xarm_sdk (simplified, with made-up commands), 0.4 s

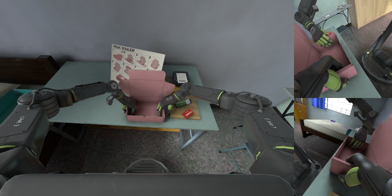R 435 -110 808, -37 13 -92, 3 99 13, 8, tips 16 40 123, 21 63 125, 4 62 125, -13 62 121, -28 62 109. L 443 118 807, -23 9 -97, 5 100 8, 8, tips 16 -29 124, 23 -51 125, 4 -52 125, -13 -51 122, -27 -51 109. Base. Head 0 53. Camera 99 0 1433, 60 0 -80, 0 -100 0
right.set_servo_cartesian([435.0, -109.7, 807.9, 172.0, -21.9, -178.9])
right.set_gripper_position(67)
right.move_thumb(16.3, 40.1, 122.7)
right.move_index(21.0, 63.0, 125.3)
right.move_middle(4.1, 62.3, 124.8)
right.move_ring(-12.8, 62.2, 120.7)
right.move_little(-27.7, 62.0, 109.2)
left.set_servo_cartesian([442.9, 118.3, 806.8, 175.1, -13.2, 178.1])
left.set_gripper_position(69)
left.move_thumb(16.2, -28.7, 124.4)
left.move_index(22.6, -51.3, 125.3)
left.move_middle(3.7, -51.6, 125.2)
left.move_ring(-12.5, -51.4, 122.3)
left.move_little(-27.2, -50.7, 109.2)
base.move(0.0, 0.0, 0.0)
head.move(0.1, 52.6)

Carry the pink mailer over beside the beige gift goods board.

right.set_servo_cartesian([435.0, -109.8, 807.7, 172.0, -22.1, -179.0])
right.set_gripper_position(300)
right.move_thumb(15.3, 23.2, 123.6)
right.move_index(21.1, 71.8, 125.3)
right.move_middle(4.1, 71.5, 124.7)
right.move_ring(-12.8, 71.2, 121.7)
right.move_little(-26.9, 76.0, 109.3)
left.set_servo_cartesian([442.7, 118.4, 806.9, 175.1, -13.2, 178.2])
left.set_gripper_position(336)
left.move_thumb(15.1, -20.2, 124.4)
left.move_index(22.8, -72.4, 125.2)
left.move_middle(4.1, -71.9, 125.0)
left.move_ring(-11.7, -67.4, 121.1)
left.move_little(-27.4, -72.8, 109.2)
